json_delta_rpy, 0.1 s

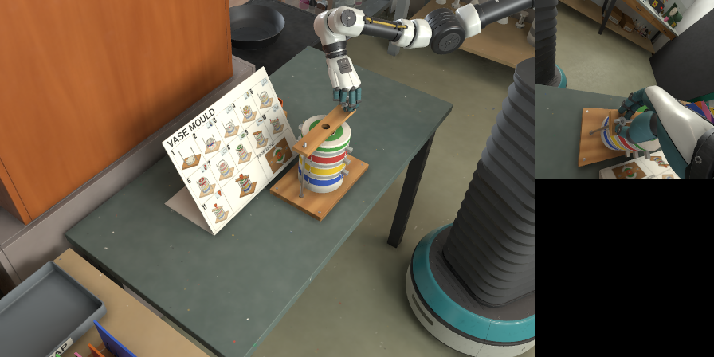R 581 -270 230, 0 -1 -100, -1 100 -1, 18, tips 16 33 125, 24 69 126, 6 62 126, -10 40 67, -21 39 60. Base. Camera 1246 722 1148, -27 -64 -72, -92 39 0

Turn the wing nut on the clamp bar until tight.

{"arm": {"grip": 0.00, "thumb": {"thumb_x": 1.5, "thumb_y": 13.0, "thumb_z": -5.4}, "index": {"index_x": -1.0, "index_y": -6.1, "index_z": -1.6}, "middle": {"middle_x": -0.5, "middle_y": -5.9, "middle_z": -2.5}, "ring": {"ring_x": 0.0, "ring_y": 0.0, "ring_z": -1.4}, "little": {"little_x": -0.1, "little_y": 0.0, "little_z": -1.1}}}
